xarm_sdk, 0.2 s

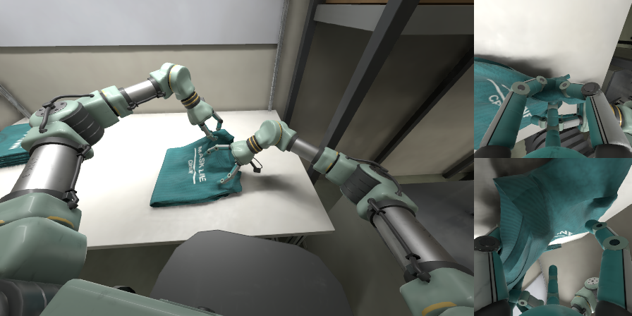R 491 161 60, -20 76 -62, -74 30 61, 116, tips 0 -68 148, 56 32 149, -56 33 149. L 595 196 125, 10 -41 -90, 66 -65 37, 2, tips 0 9 142, 7 2 141, -10 -6 142. Base. Camera 107 17 502, 70 13 -70, 19 -98 0
right.set_servo_cartesian([491.3, 160.6, 60.2, 135.5, 30.0, -138.2])
right.set_gripper_position(693)
right.move_thumb(0.0, -67.9, 148.1)
right.move_index(56.1, 32.4, 149.2)
right.move_middle(-56.2, 32.6, 149.4)
left.set_servo_cartesian([595.3, 195.6, 124.7, 157.6, 12.0, 40.8])
left.set_gripper_position(15)
left.move_thumb(0.0, 9.2, 142.5)
left.move_index(6.9, 2.1, 140.6)
left.move_middle(-9.6, -5.9, 142.3)
base.move(0.0, 0.0, 0.0)

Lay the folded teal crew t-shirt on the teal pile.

right.set_servo_cartesian([483.6, 163.2, 60.5, 134.2, 26.9, -141.3])
right.set_gripper_position(716)
right.move_thumb(0.0, -68.2, 147.2)
right.move_index(56.4, 32.5, 147.8)
right.move_middle(-56.6, 33.2, 148.0)
left.set_servo_cartesian([595.4, 195.4, 124.9, 157.5, 12.0, 40.7])
left.set_gripper_position(128)
left.move_thumb(0.0, -11.5, 128.3)
left.move_index(-20.1, 11.5, 118.9)
left.move_middle(19.1, 10.5, 119.0)
